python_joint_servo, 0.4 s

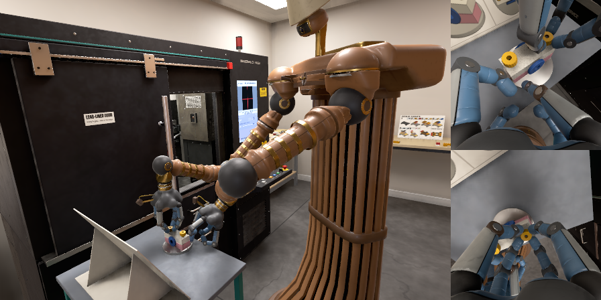R joints 16 37 -46 88 28 -113 159, 705 -79 940, 0 0 -100, -55 -84 0, 23, tips 0 -20 178, 21 -1 179, 1 22 179, -22 0 179. L joints 15 71 -125 111 15 -86 -105, 614 -41 887, 71 1 -70, 51 -70 51, 14, tips 0 0 179, 34 0 132, 0 -34 132, -34 0 132. Torso joints 459. Base. Camera 665 937 1492, -22 -95 -22, -97 23 -5
right.servo_j([0.276, 0.646, -0.804, 1.540, 0.487, -1.974, 2.773])
right.gripper.move(0.023)
right.move_thumb(0.000, -0.020, 0.178)
right.move_index(0.021, -0.001, 0.179)
right.move_middle(0.001, 0.022, 0.179)
right.move_ring(-0.022, 0.000, 0.179)
left.servo_j([0.269, 1.244, -2.185, 1.931, 0.257, -1.505, -1.834])
left.gripper.move(0.014)
left.move_thumb(0.000, 0.000, 0.179)
left.move_index(0.034, 0.000, 0.132)
left.move_middle(0.000, -0.034, 0.132)
left.move_ring(-0.034, 0.000, 0.132)
torso.move(0.459)
base.move(0.000, 0.000, 0.000)

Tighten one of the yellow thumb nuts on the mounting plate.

right.servo_j([0.308, 0.671, -0.863, 1.542, 0.532, -1.963, 2.525])
right.gripper.move(0.036)
right.move_thumb(0.000, -0.027, 0.178)
right.move_index(0.029, 0.000, 0.178)
right.move_middle(0.000, 0.030, 0.179)
right.move_ring(-0.028, 0.000, 0.179)
left.servo_j([0.268, 1.241, -2.187, 1.922, 0.262, -1.496, -1.837])
left.gripper.move(0.013)
left.move_thumb(0.000, -0.002, 0.178)
left.move_ring(-0.034, 0.000, 0.133)
